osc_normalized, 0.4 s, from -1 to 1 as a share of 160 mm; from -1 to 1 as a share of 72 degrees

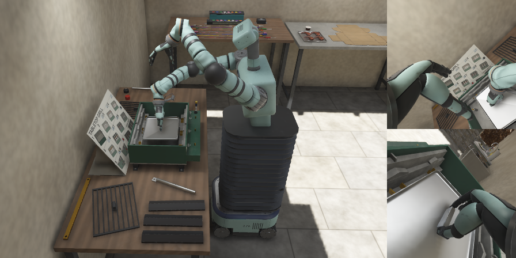R 540 124 132, -1 -1 -100, 0 100 -1, 30, tips 12 11 104, 13 68 105, 5 38 52. L 517 130 508, 0 0 -100, -100 0 0, 81, tips 13 10 103, 18 -89 104, 3 -90 105. Base. Camera 350 1564 1176, 1 -81 -59, -100 -2 1

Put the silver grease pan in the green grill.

[-0.001, -0.001, -0.040, 0.000, 0.000, 0.000, 0.65, 0.000, 0.000, 0.000, 0.000, 0.000, 0.000, 0.000, 0.000, 0.000, 0.000, -0.002, 0.000, 0.000, 0.000, 0.000, -1.00, 0.000, 0.000, 0.000, 0.000, 0.000, 0.000, 0.000, 0.000, 0.000, 0.000, 0.000, 0.000]
